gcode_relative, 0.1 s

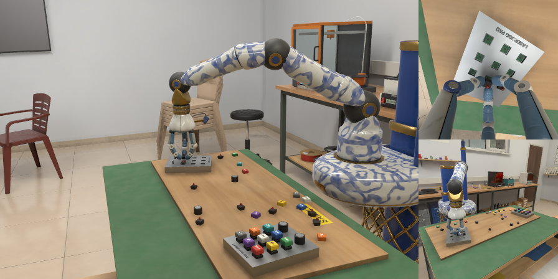R 612 -218 59, 0 -1 -100, 36 93 -1, 15, tips 0 -16 146, 14 8 146, -13 7 146. Base. Camera 892 1092 462, -27 -93 -25, -96 28 -4

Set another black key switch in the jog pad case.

G91 G1 X-0.1 Y-0.3 Z-1.9 A0.0 B0.0 C0.0 S0.4
